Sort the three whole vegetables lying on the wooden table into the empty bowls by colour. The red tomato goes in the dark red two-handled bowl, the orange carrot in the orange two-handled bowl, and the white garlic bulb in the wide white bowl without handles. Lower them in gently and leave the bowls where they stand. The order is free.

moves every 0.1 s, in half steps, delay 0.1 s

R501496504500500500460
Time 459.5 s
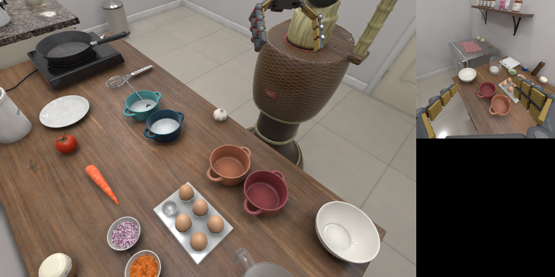C551 R545569373505552415402488487132e604462478

R497504508500500500460
R492514515500502500460
R482532529502504498500
R473550542503506495500
R469568553505508495462
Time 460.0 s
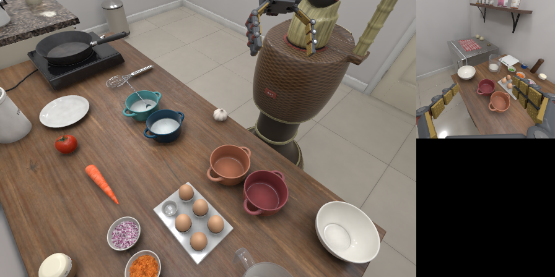C551 R542576378503553415401490490120e600463475

R464578560505510495500
R462582564507512495500
R460584564509512495500
R460584564509512495500
R461584566509514495500
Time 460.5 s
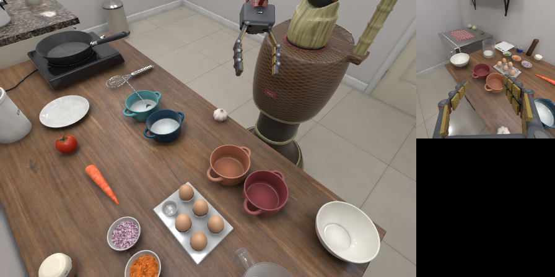C551 R531599394498558419400495499089e582468469

R461584566509514495500
R460584564509514495500
R460586562509512495500
R460586562508512497500
R462586560508510499500
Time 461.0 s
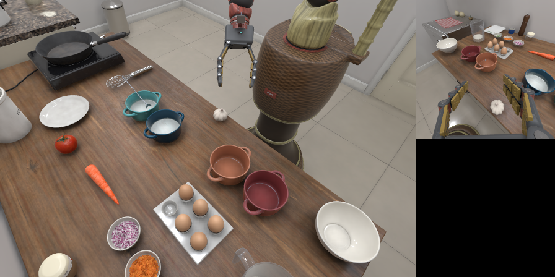C551 R520622411493563423400500509089e560480469

R465584555508508501500
R472576542508506501500
R478566529506506499500
R486548516
R493530507504502501500
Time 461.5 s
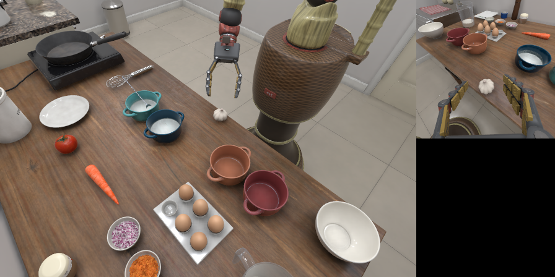C551 R513642420490567426401501514089e544493473

R498514502
hold
hold
hold
hold
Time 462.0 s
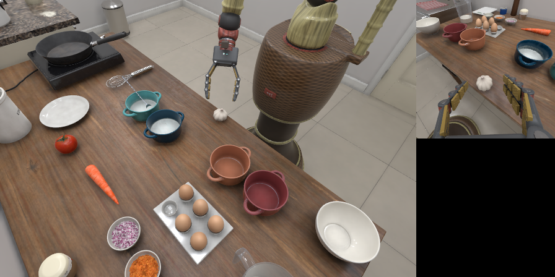C551 R513644421489568427401500515089e543495472

R502496500
R502494500
R504494499
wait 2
R502498500
R503508494
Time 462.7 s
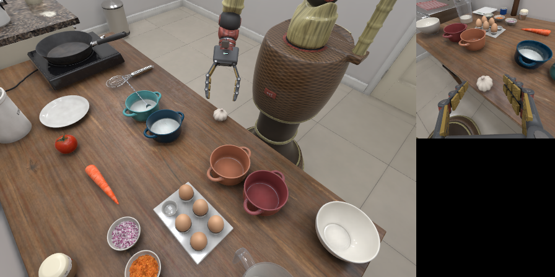C551 R513643421489568427401500515089e543494472

R504520485
R503530479
R503534477500502500478
R501534478
R501530480
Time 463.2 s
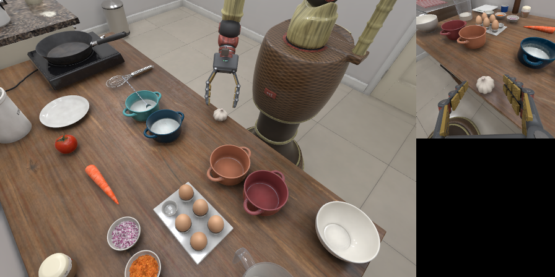C551 R513651416489568427401501515089e539502468

R500520486
R501514492
hold
hold
hold
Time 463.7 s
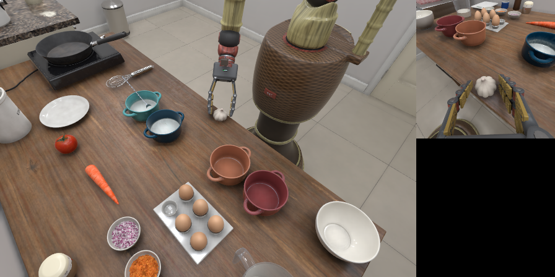C551 R513656413489568427401500515067e537505466

R502498500500500500482
hold
hold
hold
R502496502
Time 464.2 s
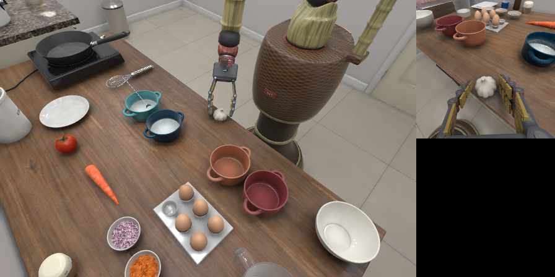C551 R513656413489568427401500515066e537505465

hold
hold
hold
hold
R502498500500500502494
hold
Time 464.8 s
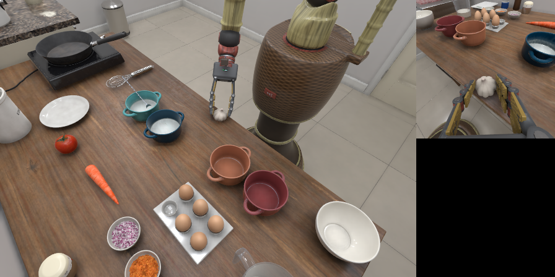C551 R513656413489568427401500515053e537505466

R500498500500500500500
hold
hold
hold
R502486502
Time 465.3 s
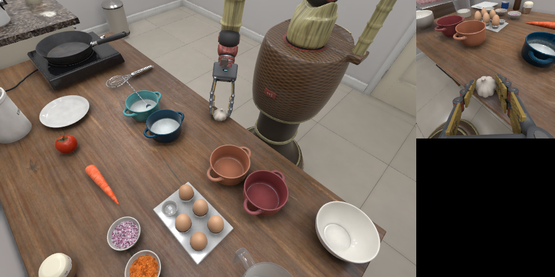C551 R513656413489568427401500515053e537505466

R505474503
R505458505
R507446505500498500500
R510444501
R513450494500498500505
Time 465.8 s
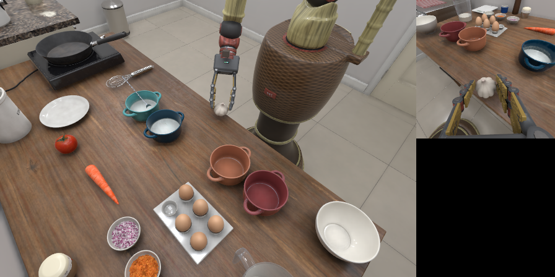C551 R514645414489568428401500515054e544496467

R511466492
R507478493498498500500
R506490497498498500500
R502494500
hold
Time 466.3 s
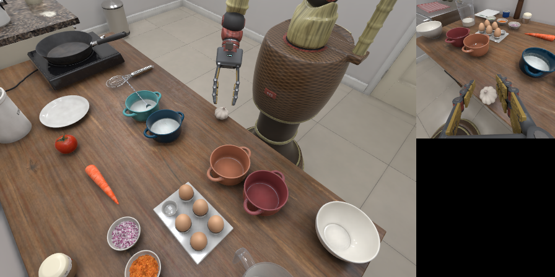C551 R515640412490568427401500514054e547492467

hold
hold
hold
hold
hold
